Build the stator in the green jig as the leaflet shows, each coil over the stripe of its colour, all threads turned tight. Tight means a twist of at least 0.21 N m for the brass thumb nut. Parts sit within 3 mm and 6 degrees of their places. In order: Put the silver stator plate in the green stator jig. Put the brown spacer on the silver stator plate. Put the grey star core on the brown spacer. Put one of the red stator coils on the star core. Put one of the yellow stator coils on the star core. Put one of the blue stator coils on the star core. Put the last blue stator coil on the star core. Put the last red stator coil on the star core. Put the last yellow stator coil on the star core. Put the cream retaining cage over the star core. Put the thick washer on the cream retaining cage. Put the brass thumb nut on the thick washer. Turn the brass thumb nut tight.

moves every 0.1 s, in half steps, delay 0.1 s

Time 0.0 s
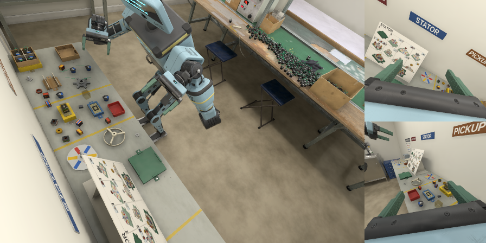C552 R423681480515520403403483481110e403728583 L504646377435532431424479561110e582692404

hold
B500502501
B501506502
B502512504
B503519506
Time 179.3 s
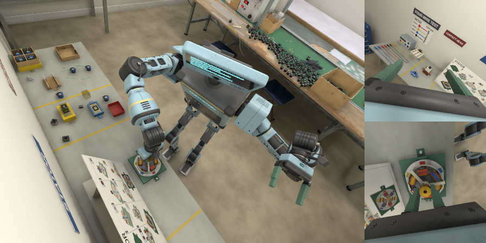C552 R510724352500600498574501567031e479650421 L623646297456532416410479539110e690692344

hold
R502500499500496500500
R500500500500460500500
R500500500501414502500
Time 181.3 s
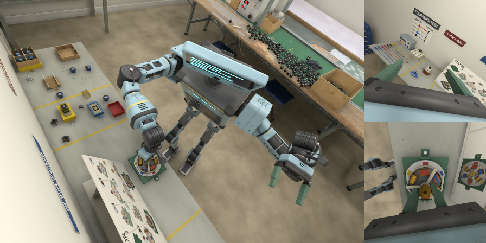C552 R510724352501600499446499416034e475663421 L623646297456532416410479539110e690692344

R500500500501384502500e501506497
R500500500500384500500
R500500500498384501500
R500500500499384503500
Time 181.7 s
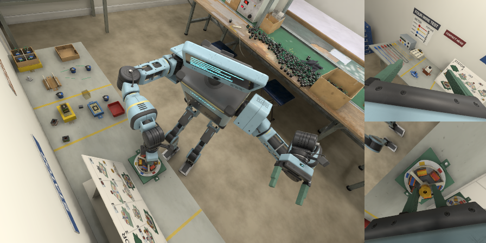C552 R510723352501600499531499405034e475665421 L623646297456532416410479539110e690692344

R500500500501386502500e500504500
R500500500500386500500
R500500500500384500500
R500500500499386503500
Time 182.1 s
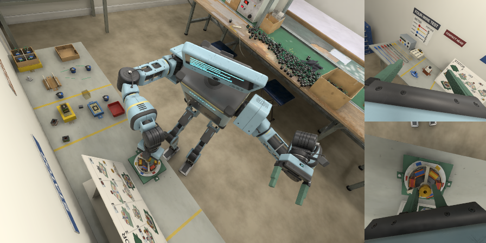C552 R510724352501600499593499462034e474667421 L623646297456533416410479539110e691692344

R500500500499422503500e500500500
R500500500500464500466
hold
hold
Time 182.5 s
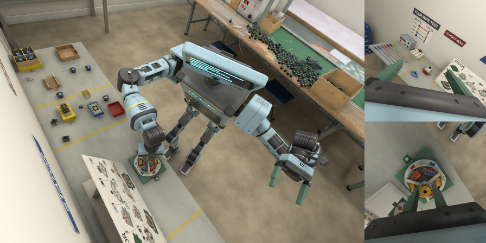C552 R510723352500600499598500521030e474667421 L623646297456532416410479539110e691692344

R500500500500500500500
R500500500500502500500
R500502500500540500500
R500502500502588499500
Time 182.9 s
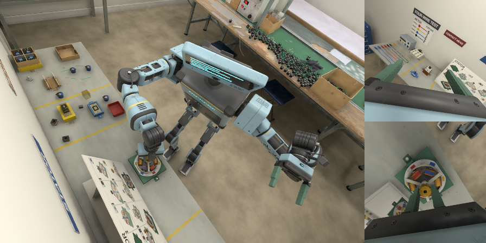C552 R510723352500600499599500516028e474667421 L623646297456532416410479539110e691692344

R500502500502610499500e504488499
R500502500501614497500
R500502500499616498500
R500502500499616498500
